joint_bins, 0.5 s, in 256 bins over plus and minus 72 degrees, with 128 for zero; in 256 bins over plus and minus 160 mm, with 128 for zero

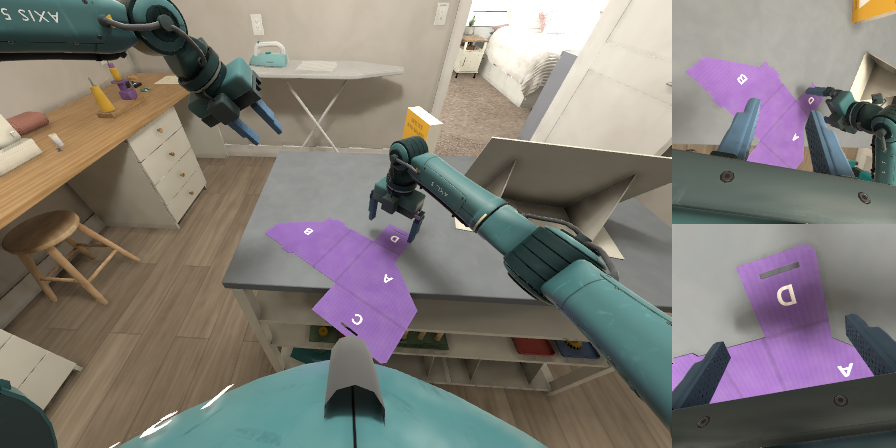R joints 64 11 -57 55 -126 95 -107, 589 -117 66, 0 2 -100, -64 -77 -1, 110. L joints 128 41 -127 89 -54 48 39, 578 164 318, 38 -42 -82, -1 -89 45, 44. Torso joints 427. Base. Head 3 45. Camera 111 4 538, 71 4 -70, 5 -100 0

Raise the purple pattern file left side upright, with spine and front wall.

130 129 129 122 128 127 117 255 128 128 128 128 128 128 128 102 128 128 128 128 128 128
